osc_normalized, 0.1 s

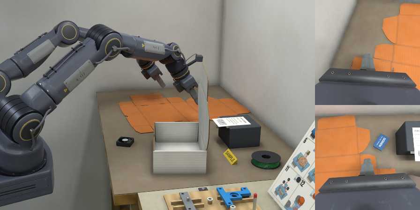R 743 -108 944, 51 -12 -85, -23 -97 0, 0. L 794 248 915, 60 5 -80, -12 -98 -15, 0. Base. Camera -162 -1395 1459, 47 82 -32, 87 -49 0

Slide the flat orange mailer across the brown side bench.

[0.111, -0.012, -0.103, -0.011, -0.038, 0.000, 1.00, 0.014, 0.002, -0.099, 0.000, 0.000, 0.000, 1.00, 0.000, 0.000, 0.000]
